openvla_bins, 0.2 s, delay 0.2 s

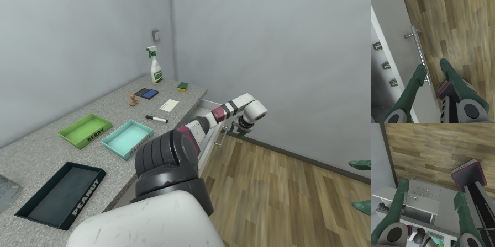R 435 152 306, -6 54 84, -55 69 -47, 100. L 276 53 688, -5 49 87, 86 46 -21, 32. Camera 615, 0 -73 -68

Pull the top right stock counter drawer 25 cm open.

done
